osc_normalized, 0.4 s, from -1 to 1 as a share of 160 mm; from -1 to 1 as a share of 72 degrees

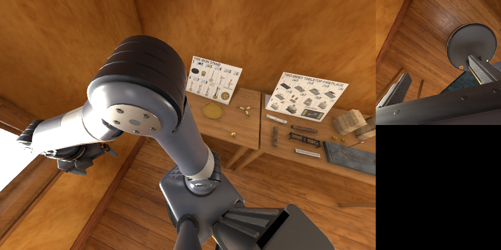R 313 320 340, 0 0 -100, 0 -100 0, 110. Base. Head -34 57. Camera -2 115 835, 45 -31 -84, -57 -82 0

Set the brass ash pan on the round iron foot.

[-0.007, -0.002, 0.003, 0.000, 0.000, 0.000, -1.00, 0.043, 0.022, -0.018, 0.000, 0.000]
